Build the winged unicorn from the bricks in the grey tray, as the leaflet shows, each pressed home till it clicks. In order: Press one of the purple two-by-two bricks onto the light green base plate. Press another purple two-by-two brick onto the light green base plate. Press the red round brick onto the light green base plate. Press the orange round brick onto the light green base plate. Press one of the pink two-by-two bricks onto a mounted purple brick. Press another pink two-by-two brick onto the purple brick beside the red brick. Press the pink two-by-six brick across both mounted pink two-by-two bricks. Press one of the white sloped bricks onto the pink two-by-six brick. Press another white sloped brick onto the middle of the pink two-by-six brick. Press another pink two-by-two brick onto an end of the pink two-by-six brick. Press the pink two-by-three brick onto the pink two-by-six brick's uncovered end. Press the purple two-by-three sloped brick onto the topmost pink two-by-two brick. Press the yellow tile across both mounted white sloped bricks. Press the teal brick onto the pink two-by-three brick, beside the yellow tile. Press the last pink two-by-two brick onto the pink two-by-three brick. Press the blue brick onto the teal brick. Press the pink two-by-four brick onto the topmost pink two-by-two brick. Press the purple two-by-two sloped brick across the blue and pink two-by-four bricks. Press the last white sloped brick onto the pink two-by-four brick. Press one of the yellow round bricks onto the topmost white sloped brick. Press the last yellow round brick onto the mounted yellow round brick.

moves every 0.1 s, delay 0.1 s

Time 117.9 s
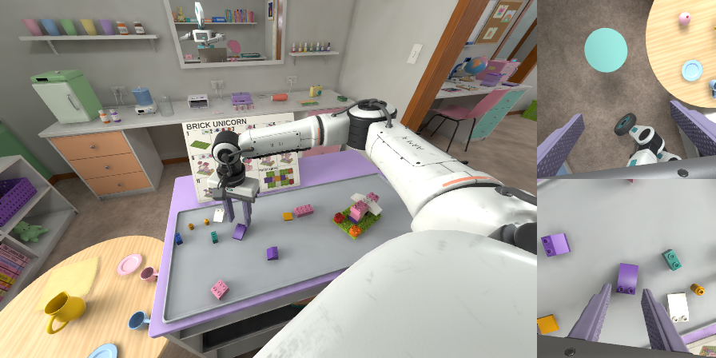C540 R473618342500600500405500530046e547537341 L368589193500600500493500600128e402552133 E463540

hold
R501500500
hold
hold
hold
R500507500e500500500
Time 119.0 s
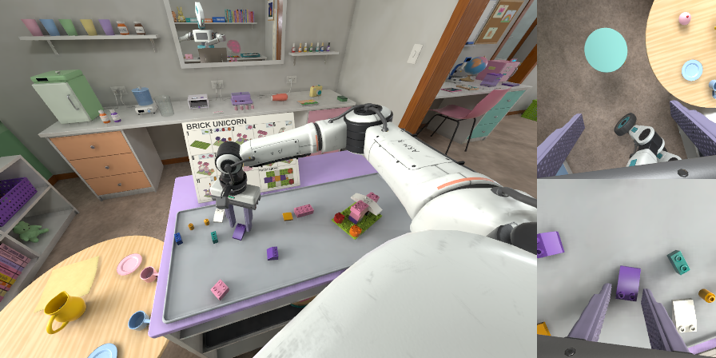C540 R474626342500600500404500529046e546540341 L368588193500600500493500600128e402552133 E463540

R500504500
hold
hold
R500500500500500500460
R500500500500500500460
R500500500500500500460
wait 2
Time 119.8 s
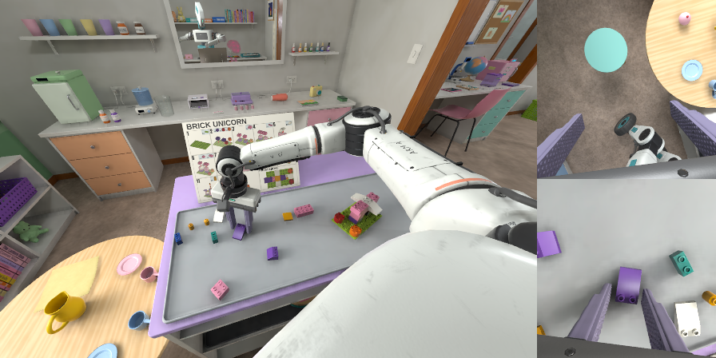C540 R474627342500600500404500529038e546541341 L368588193500600500493500600128e402552133 E463540

R500500500500500500469
hold
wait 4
R501491500500499500500
R503482500500498500500
R511473502500493500500
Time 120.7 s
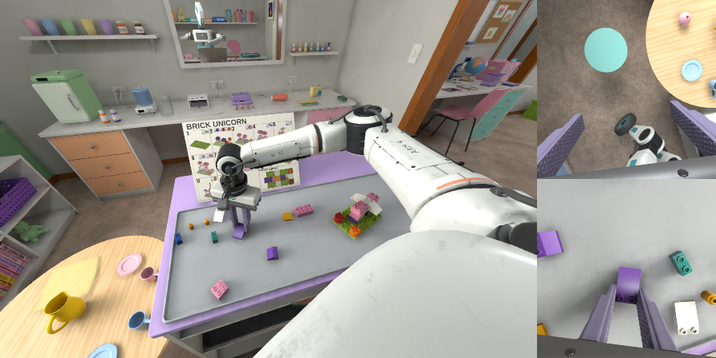C540 R474623342500600500404500528031e547539341 L368588193500600500493500600128e402552133 E463540

R521469504500487500500
R533473506500479500500
R543480508500473499500
R548484509499470499500
R550485509499468500500
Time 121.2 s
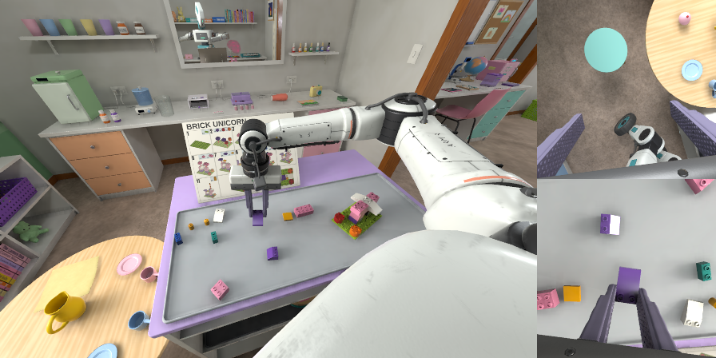C540 R493610345500600500401500487031e567534338 L368588193500600500493500600128e402552133 E463540

R551487508500467500500
R551487509500467499500
R551488509500467499500
R550489509500467499500
R550489509500468499500
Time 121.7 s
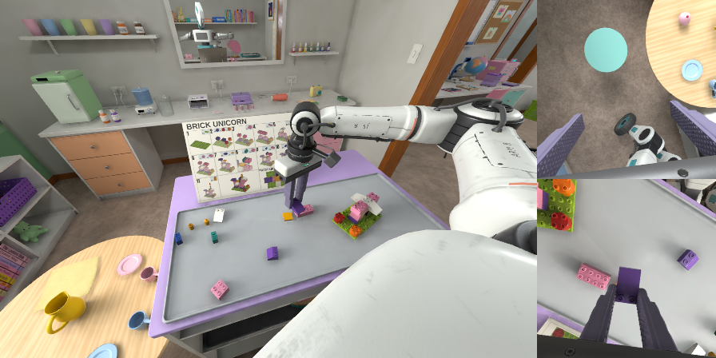C540 R521603350499600500427500431031e593534326 L368588193500600500493500600128e402552133 E463540

R551489509500468499500
R551490509500467499500
R551491509500467499500
R550492510500467499500
R550495509500467499500
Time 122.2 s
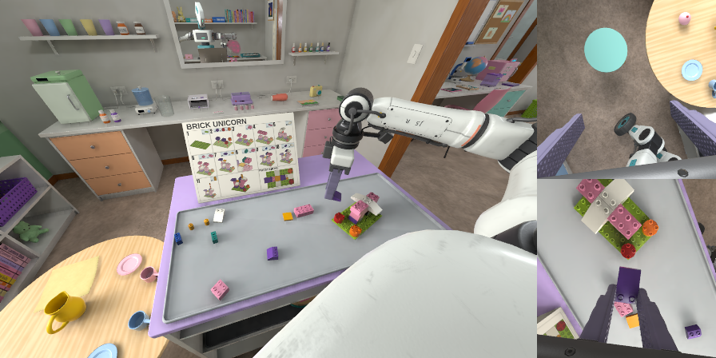C540 R549598355500600500480500402031e609537310 L368588193500600500493500600128e402552133 E463540

R551499509500467500500e517508473
R551502509500467500500e514509475
R550503509500467499500e512508478
R548504509500468499500
R541506508500473499500
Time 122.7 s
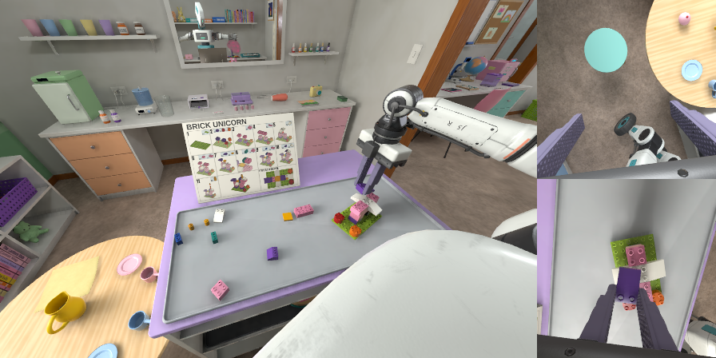C540 R576599360499600499539500408031e617541297 L368589193500600500493500600128e402552133 E463540

R532506506501479499500
R520508503501487499500
R510509502500493499500
R503506501
hold
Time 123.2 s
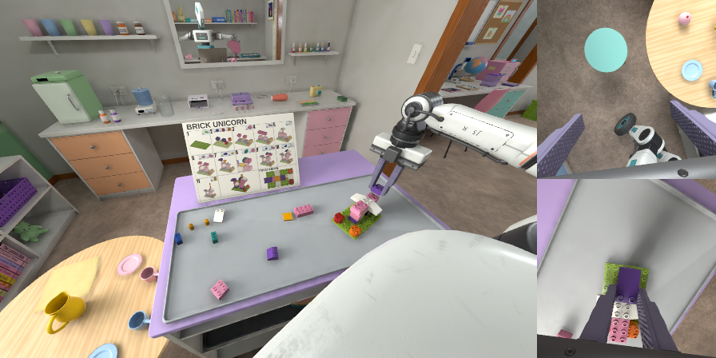C540 R586603362500600500559500419031e618541294 L368589193500600500493500600128e402552133 E463540

R500500500
hold
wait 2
R499502500
R499505501
R499505501
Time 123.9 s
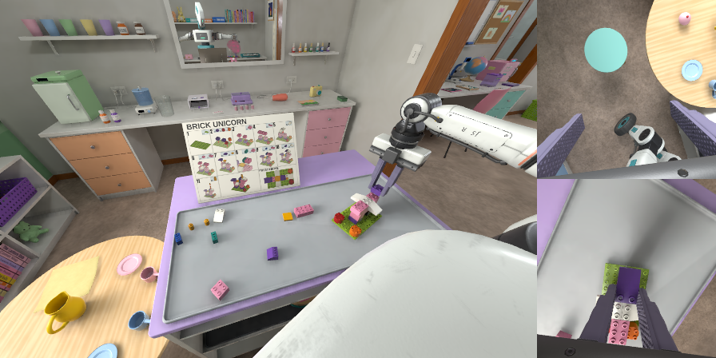C540 R586603362500600500559500419031e618541294 L368589193500600500493500600128e402552133 E463540

R500505500
R500505499
R500504500
R501504500
R501506500
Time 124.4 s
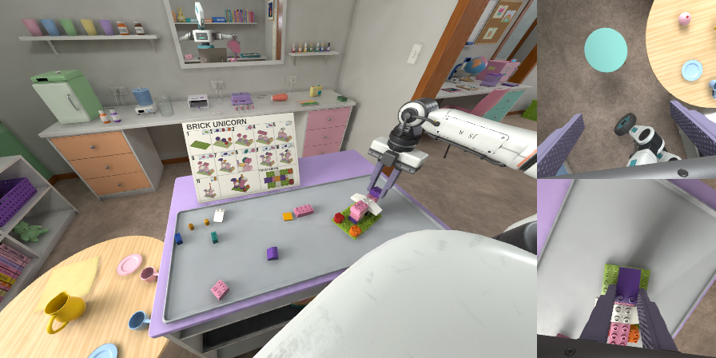C540 R586606362500600500559500419031e618540295 L368589193500600500493500600128e402552133 E463540

R501507500
R501508500
hold
R501509500
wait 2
R501504500
R500500500500500501500
R500498500
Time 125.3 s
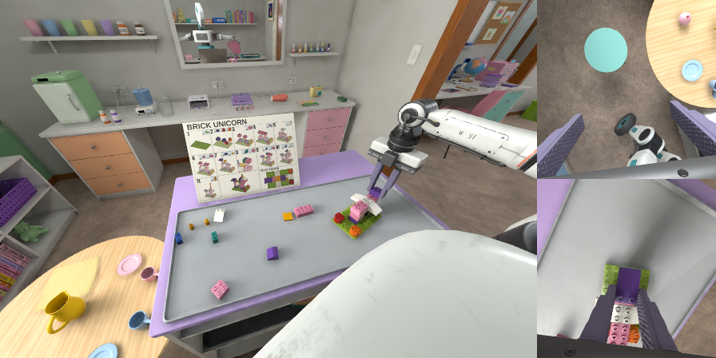C540 R586606362501600500559500419031e618540295 L368589193500600500493500600128e402552133 E463540

hold
hold
R500500501
R500502501
R500503500
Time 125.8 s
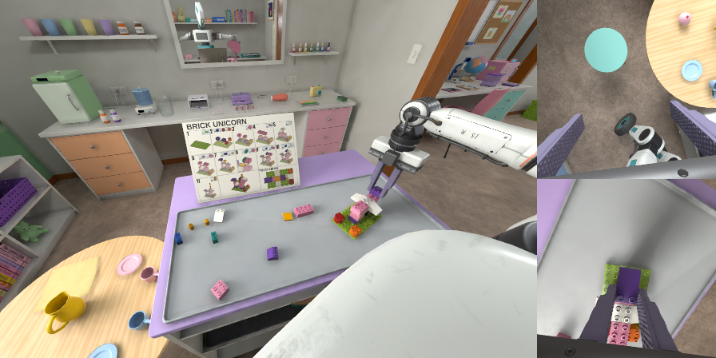C540 R586605362500600500559500419031e618540294 L368589193500600500493500600128e402552133 E463540

R501504500
R501506499
R501507499
R501508499
Re500505499
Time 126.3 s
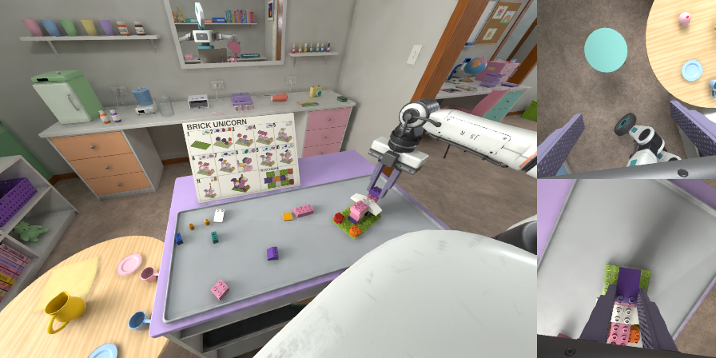C540 R586606362500600501559501419031e619540294 L368589193500600501493499600128e402552133 E463540

hold
hold
hold
R501504499
R500500499
R500498500
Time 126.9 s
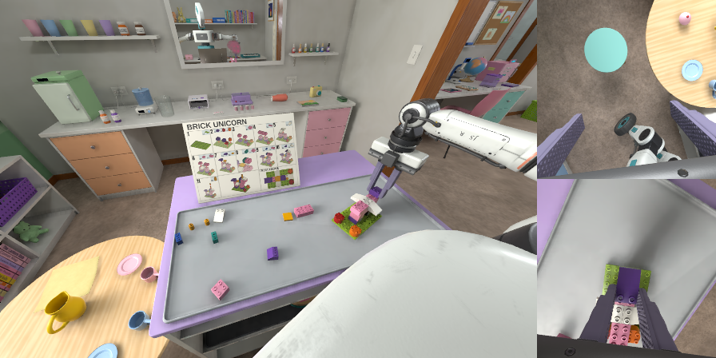C540 R586606362500600501559501419031e618541294 L368589193500600500493500600128e402552133 E463540

R500498500
hold
hold
R500502500
R500503500
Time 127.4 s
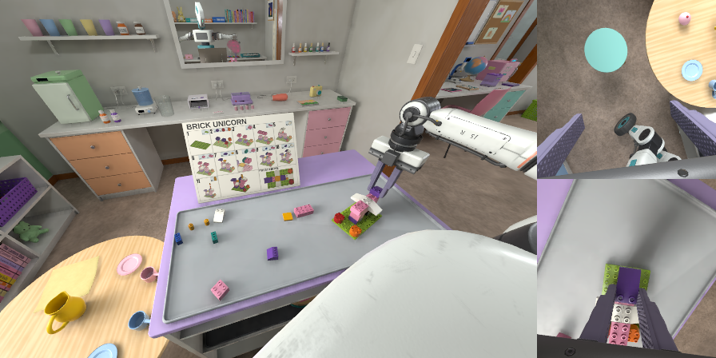C540 R586605362500600500559500419031e618541294 L368589193500600500493500600128e402552133 E463540

R501504500
R501506500
R501507500
R501508500
hold
R502509500
hold
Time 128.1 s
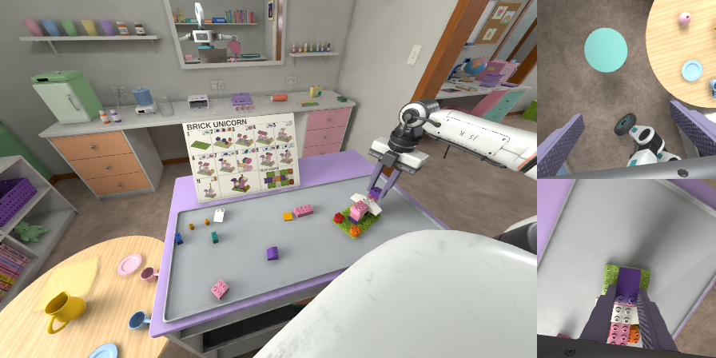C540 R586606362500600501559501419031e619541294 L368589193500600501493499600128e402552133 E463540

hold
R501504500
R500500500
R500498500
R500498501
hold
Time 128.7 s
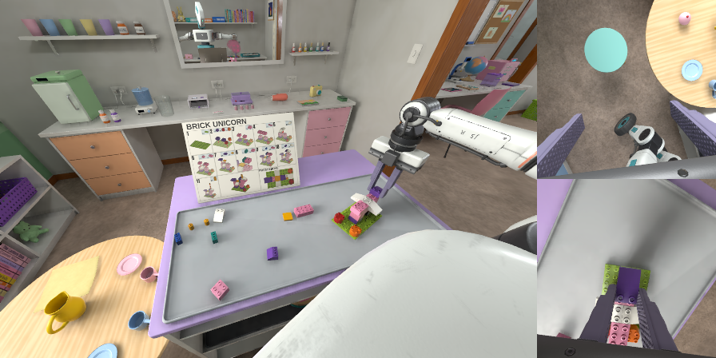C540 R586605362500600500559500419031e618541294 L368589193500600500493500600128e402552133 E463540

hold
R500502500
R500503500
R500504500
R501505500
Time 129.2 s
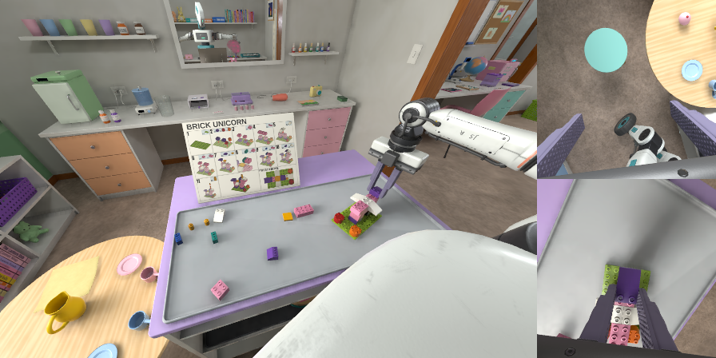C540 R586606362500600500559500419031e618541294 L368589193500600500493500600128e402552133 E463540

R501506499
R501506499
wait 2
R501503500
R500501500499500500510
hold
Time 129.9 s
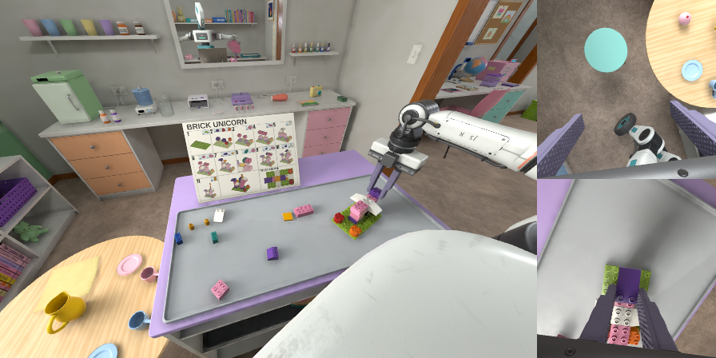C540 R586607362499600500559500419031e618541294 L368589193500600500493500600128e402552133 E463540

hold
hold
hold
hold
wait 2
R500489500
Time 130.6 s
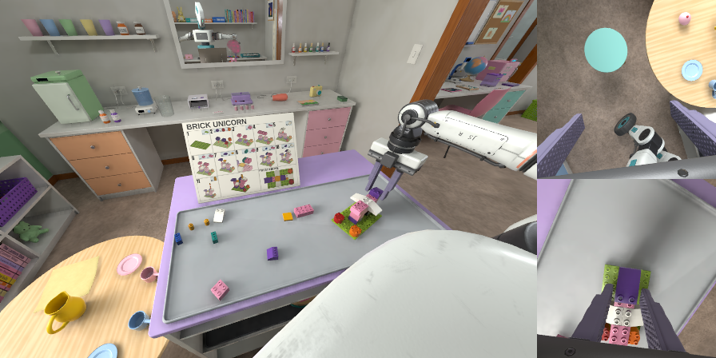C540 R586607362500600500559500419041e618541294 L368589193500600500493500600128e402552133 E463540

R499479499500501500505
R491474499501502500500
R481475499500503500500
R465485497500507500500
R450499495500510500500
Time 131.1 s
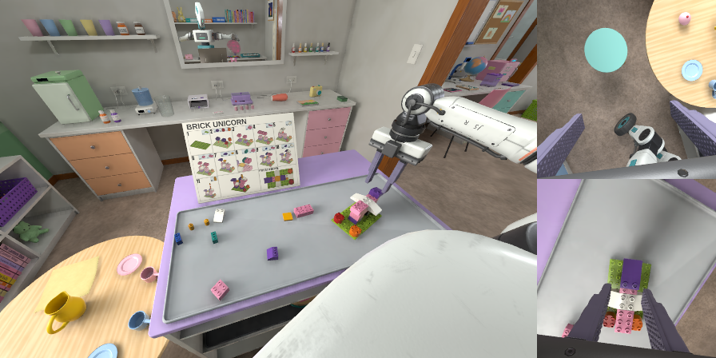C540 R582597362500600500557500418046e617540296 L368589193500600500493500600128e402552133 E463540

R440508494499512500500
R434513494499513500500
R432515494500513500500
R432516493500513501500
R432518493500514501500
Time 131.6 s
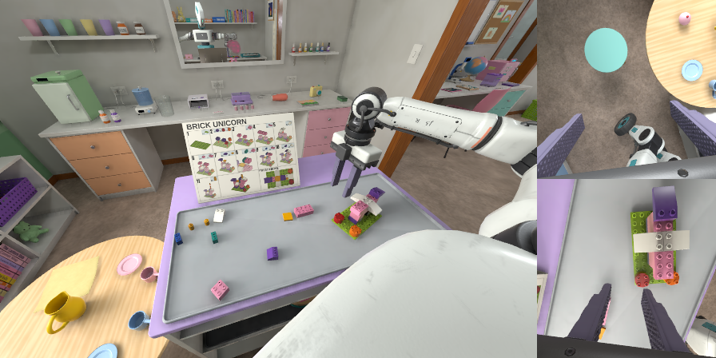C540 R546601358501600500535500406046e604536316 L368589193500600500493500600128e402552133 E463540

R434520494500513501500e459494537 Le500500500
R442526495500512501500
R453530496501510501500
R470527497500506501500
R485517500500503501500
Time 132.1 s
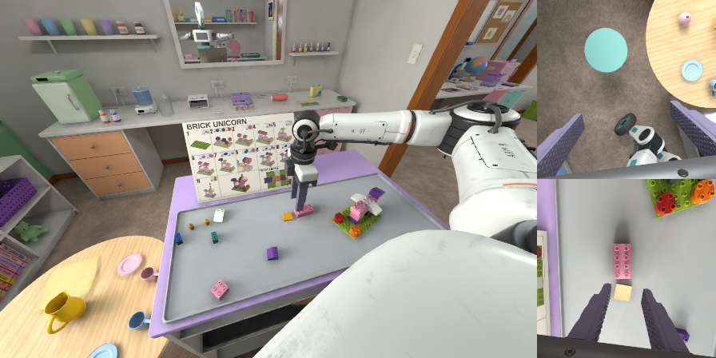C540 R517613355501600500516499401046e587535330 L368589193500600500493500600128e402552133 E463540

R495508501
hold
hold
hold
R501508500
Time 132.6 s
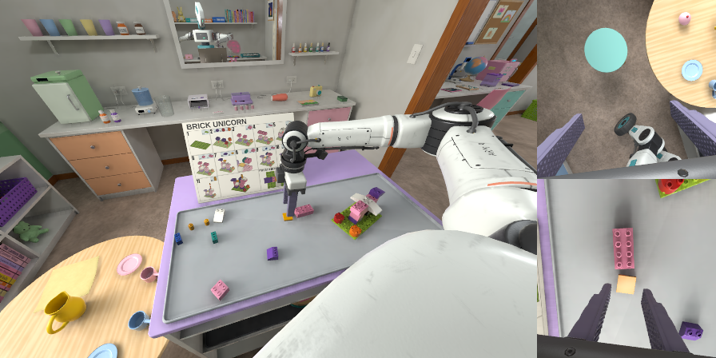C540 R513618355500600500513499401046e583536332 L368589193500600500493500600128e402552133 E463540

R501517500
R501522500
R500521500
R500516501
R500509501
